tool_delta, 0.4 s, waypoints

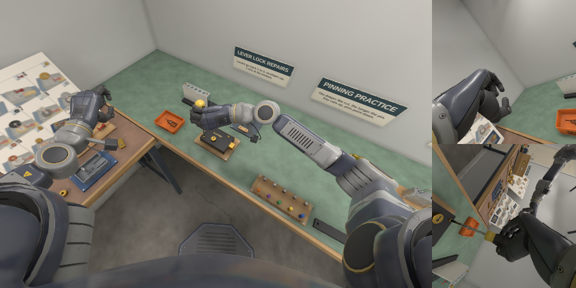R -53 449 406, -53 40 75, -81 3 -59, 25, tips 14 25 124, 21 64 125, 4 66 125, -12 64 121, -28 62 109. L -338 386 396, 1 64 77, 0 77 -64, 6, tips 18 -32 107, 18 -62 108, 7 -43 74, -10 -40 66, -21 -39 60. Base. Head 3 58. Camera 636, 0 85 53, 100 0 0

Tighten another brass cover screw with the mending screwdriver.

R501501500522500510485t503535487i499481493m501491497r500497499l500498500 L500500501500500500501t500500500i500500500m500500500r500500500l500500500 B500500500
